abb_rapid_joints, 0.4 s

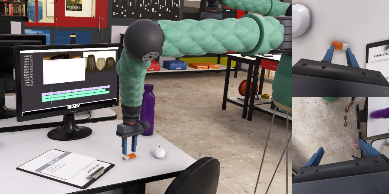R joints 99 24 -84 103 100 -97 80, 702 58 1245, 0 0 -100, 0 100 0, 110. L joints 82 96 -122 116 70 -54 39, 428 642 777, 0 0 -100, -21 98 0, 38. Torso joints 756. Camera -815 1243 1377, 85 -46 -25, -46 -89 5
T_ROB_R: MoveAbsJ [99.0,24.0,-84.2,103.2,100.0,-97.1,80.3], vmax, fine, tool0;
T_ROB_R: g_MoveTo 110.0;
T_ROB_L: MoveAbsJ [82.0,95.6,-121.7,116.1,70.0,-54.4,39.1], vmax, fine, tool0;
T_ROB_L: g_MoveTo 37.9;
Set_torso [756.1];

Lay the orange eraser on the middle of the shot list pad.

T_ROB_L: MoveAbsJ [81.5,95.0,-122.1,115.7,69.7,-53.5,41.7], vmax, fine, tool0;
